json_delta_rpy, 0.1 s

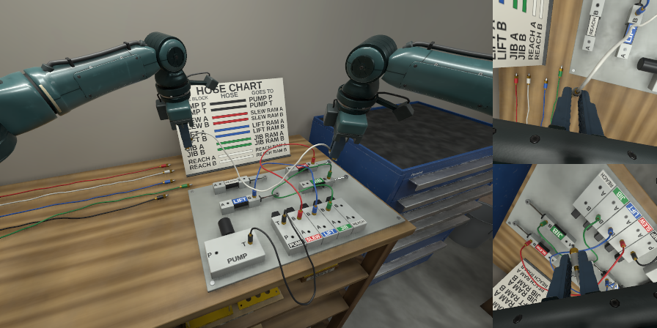R 554 -210 1088, 24 -3 -97, -94 23 -24, 11. L 603 153 1088, 17 0 -98, -94 -31 -17, 11. Base. Head 0 34. Camera 118 0 1346, 83 0 -56, 0 -100 0

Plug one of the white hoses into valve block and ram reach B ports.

{"right": {"position": {"x": -2.5, "y": -5.9, "z": -4.3}, "rotation": {"roll": 3.3, "pitch": -0.1, "yaw": -1.8}, "grip": 0.00}, "left": {"position": {"x": 5.0, "y": -11.6, "z": -5.4}, "rotation": {"roll": -3.6, "pitch": -0.7, "yaw": 1.1}, "grip": 0.00}}
